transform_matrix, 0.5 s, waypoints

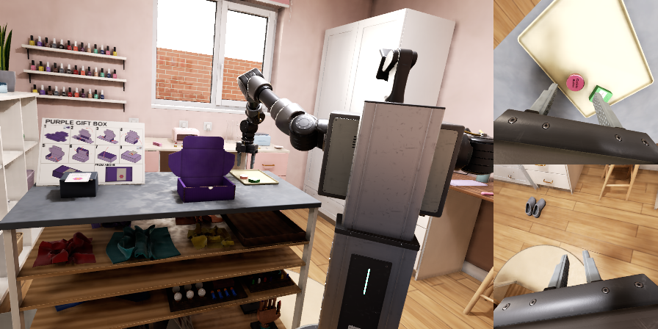R 471 -228 750, 54 -19 -82, -33 -94 1, 26. L 449 600 878, 0 0 -100, -13 -99 0, 67. Base. Camera -996 120 1238, 93 30 -23, 33 -94 9
right matrix: 0.776 -0.329 0.538 0.471 -0.267 -0.944 -0.194 -0.228 0.572 0.007 -0.821 0.750; gripper: 0.026
left matrix: 0.992 -0.128 -0.002 0.449 -0.128 -0.992 0.000 0.600 -0.002 0.000 -1.000 0.878; gripper: 0.067
base: 0.000 0.000 0.000

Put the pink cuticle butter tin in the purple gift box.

right matrix: 0.777 -0.329 0.537 0.471 -0.267 -0.944 -0.193 -0.228 0.571 0.007 -0.821 0.749
left matrix: 0.991 -0.131 -0.004 0.449 -0.131 -0.991 0.002 0.602 -0.005 -0.001 -1.000 0.823; gripper: 0.060
